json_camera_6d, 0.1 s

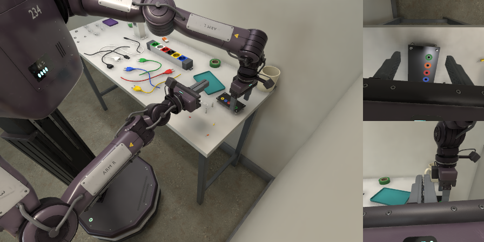R 81 -130 657, 75 -53 40, 66 50 -56, 2. L 243 -78 788, 5 64 76, -77 51 -38, 80. Camera 1416, -5 -64 -77
{"right": {"position": [0.081, -0.130, 0.657], "rotation": [-0.095, -0.683, -0.724, 0.657, 0.504, -0.561], "gripper": 0.002}, "left": {"position": [0.243, -0.078, 0.788], "rotation": [0.636, 0.570, -0.520, -0.770, 0.510, -0.383], "gripper": 0.080}}

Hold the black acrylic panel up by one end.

{"right": {"position": [0.081, -0.131, 0.657], "rotation": [-0.095, -0.682, -0.725, 0.657, 0.504, -0.560], "gripper": 0.003}, "left": {"position": [0.244, -0.068, 0.799], "rotation": [0.636, 0.572, -0.518, -0.770, 0.512, -0.380], "gripper": 0.080}}
